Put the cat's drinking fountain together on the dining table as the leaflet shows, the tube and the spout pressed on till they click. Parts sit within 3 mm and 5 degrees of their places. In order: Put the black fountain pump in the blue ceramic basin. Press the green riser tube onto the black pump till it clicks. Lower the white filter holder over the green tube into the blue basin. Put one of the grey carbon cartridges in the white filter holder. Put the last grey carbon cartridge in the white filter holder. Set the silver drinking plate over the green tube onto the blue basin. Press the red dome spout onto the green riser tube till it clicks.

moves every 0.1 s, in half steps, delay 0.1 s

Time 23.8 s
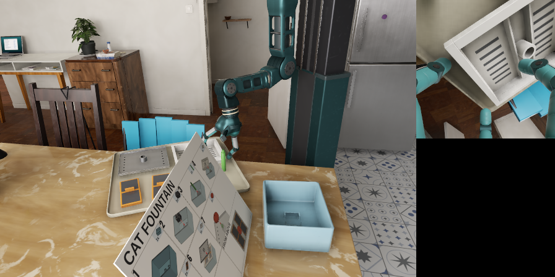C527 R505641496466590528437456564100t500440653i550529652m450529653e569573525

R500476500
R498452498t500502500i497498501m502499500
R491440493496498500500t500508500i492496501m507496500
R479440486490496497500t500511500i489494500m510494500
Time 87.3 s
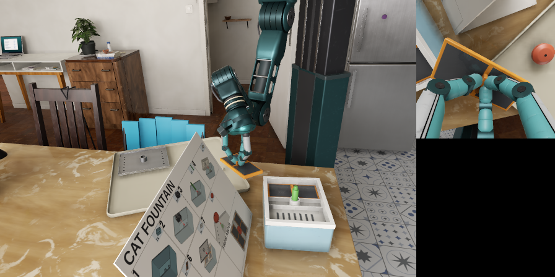C527 R519618429499600491452507588002t500486652i505503652m494503651e540605490

R541464400504474498500
R541470400504470500500
R541476400504466500500
R538484407502462500500
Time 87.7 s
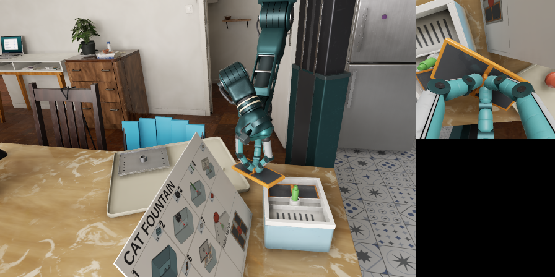C527 R528611408502600495437505577002t500486652i505503652m494503651e538595471

R535494419500460502500
R531506435498460504500
R530514445498460504500
R532522459498462502500
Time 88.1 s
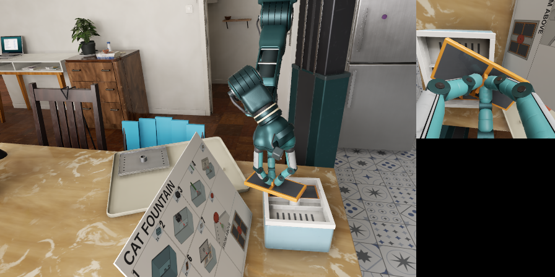C527 R536609390501600498417502556002t500486652i505503652m494503651e540582458

R535526470498462500500
R536528482500462500500
R537528492500462502500
R534524502500470502500
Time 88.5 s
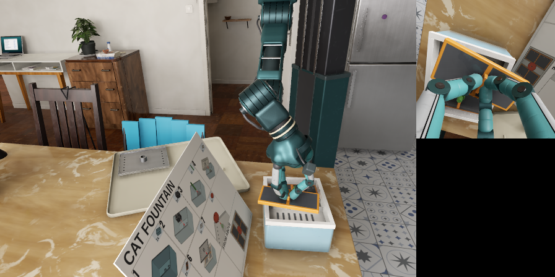C527 R544615383501600498405502531002t500486652i505503652m494503651e542576451

R528518505502478502500
R514510505502488500500
R504502502
hold
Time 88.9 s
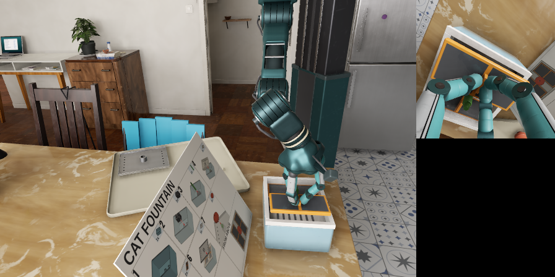C527 R549619384500600499401500514002t500486652i505503652m494503651e545575450

hold
hold
hold
R502502502500500498500
R502506502501500494500
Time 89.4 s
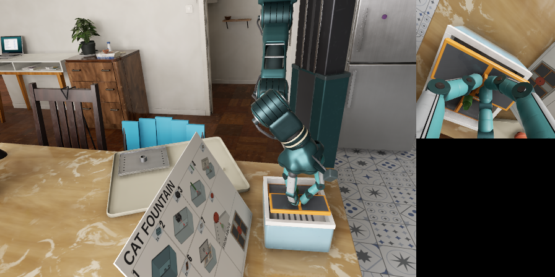C527 R549619384500600499401500514002t500486652i505503652m494503651e545575450

R500510504499502494500
R500508504499502494500
R500510504
R500510502
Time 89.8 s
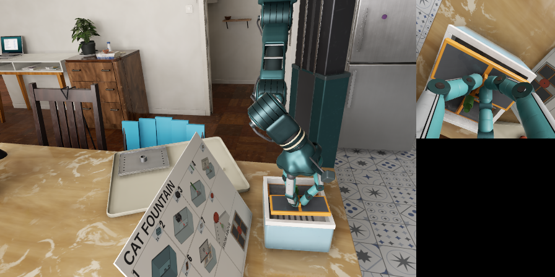C527 R549620385504600498401504515002t500486652i505503652m494503651e544576451

R500512500
R500510500
R500508500
R498504500
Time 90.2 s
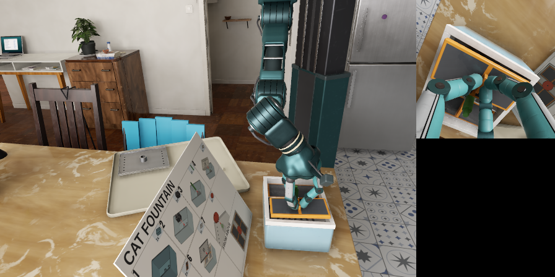C527 R549623385505600499401505515002t500486652i505503652m494503651e544576452

R496502502
R494500501
R498502500500500502500
R500506498501500506500
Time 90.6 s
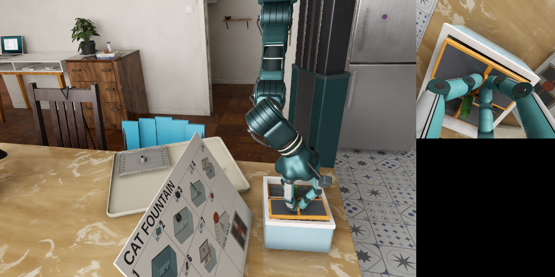C527 R549624385505600498401505515002t500486652i505503652m494503651e544577452

R502508498501500506500
R504508496500500504500
R502510496500500502500
R500510496
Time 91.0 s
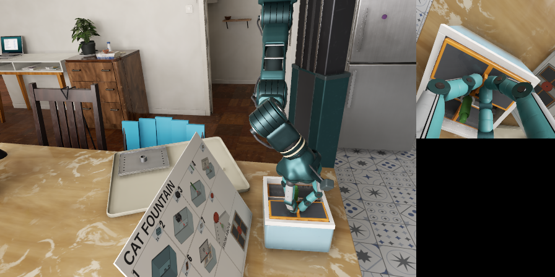C527 R549625384501600499401501515002t500486652i505503652m494503651e545576451

R500510496
R500510498
R500510500
R500510502
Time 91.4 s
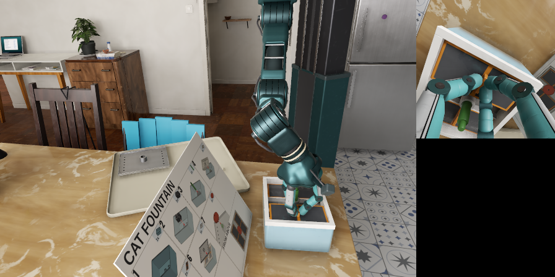C527 R549627384501600499401501515002t500486652i505503652m494504651e545576451

R500512504
R500512502
hold
hold
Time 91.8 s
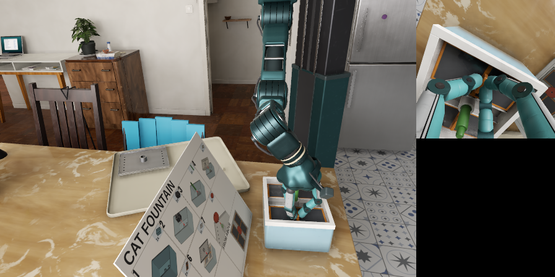C527 R549630384501600499401501515002t500486652i505503652m494503651e545577452

hold
Rt500509496i489493493m511494494
Rt500501499i498499499m502499499
R500500502t500499500i501500500m499500500
Rt500499500i501501500m499501500
Rt500499499i502501499m498501499
Rt500498499m498501499
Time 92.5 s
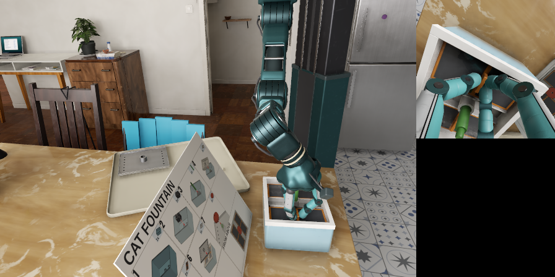C527 R549630384501600499401501515006t500484652i507504652m492504652e545577452

Rt500494500i509505500m493504500
Rt500493500i511506500m492504501
Rt500496501i508505501m493504501
Rt500500501i506503501
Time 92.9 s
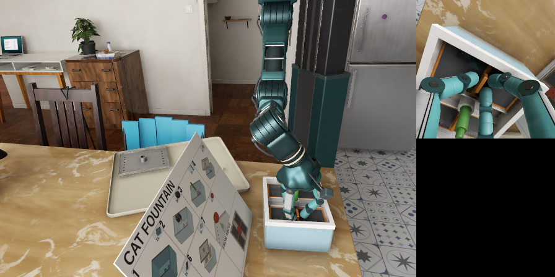C527 R549630384501600499401501515017t500478652i512507651m487507651e545577452

Rt500503501i504502502
R500502498t500503500i504502502
R500500498i505503502
hold
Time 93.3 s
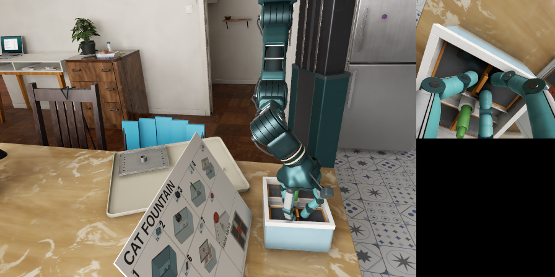C527 R549630384501600499401501515021t500480653i515509652m483510652e545577452

R500498498i505503502
Ri505503502
Ri505503502
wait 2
R498476498
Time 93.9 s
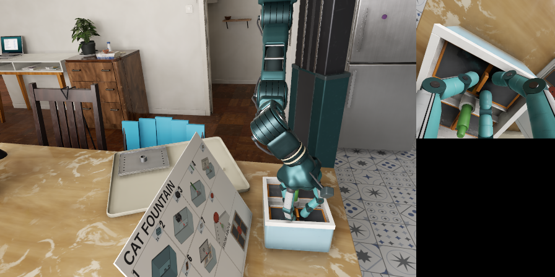C527 R549630384501600499401501515022t500480653i517510652m483510652e546577452

R494454499500502500500
R477450512494512499500i501500500
R457458530488522501500t500497500i500500499m497502500
R441470548484530500500t500492500i504502499m492505501
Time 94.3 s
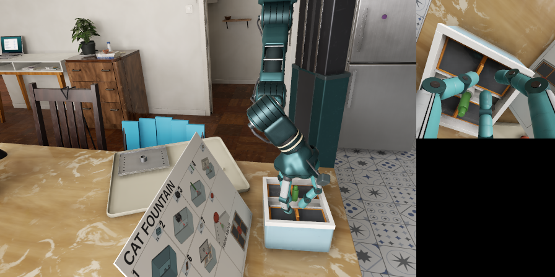C527 R546621385501600496402502520025t500480653i520512654m483510652e545578453

R439478560482532500500t500486500i509505499m488507500
R442484570482532500500t500486500i512507500m487508501
R447486579484532500500t500490500m491505500
R451486587484534500500
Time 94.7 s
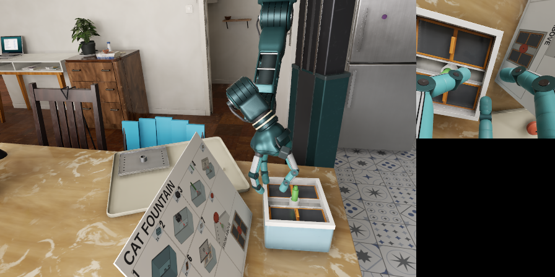C527 R534616398498598482409506541051t500466653i529517653m471517653e540592467

R452488595484534500500m498501500
R450492597488536503500m499501500
R448496597490536503500
R440504590494536501500
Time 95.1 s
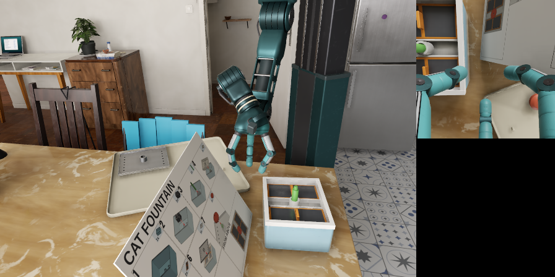C527 R523614418491596472422511562058t500463653i532519653m468518653e540603485

R431512581498536502500
R420518572500534502500
R415520565502532502500
R413520561502532502500
